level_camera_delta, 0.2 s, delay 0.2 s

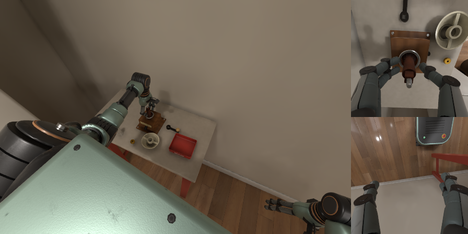R 429 679 29, 0 100 0, -85 0 52, 126, tips 0 -75 146, 12 74 147, -12 74 147. L -163 707 557, 0 100 0, -43 0 -90, 40, tips 0 29 145, 12 -28 147, -12 -28 147. Base. Head 32 54. Camera 848, 0 81 59, 100 0 0

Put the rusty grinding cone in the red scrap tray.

R500500500500500500500 L500500500500500500487t500493500i500508500m500507500 B500500500 E500500
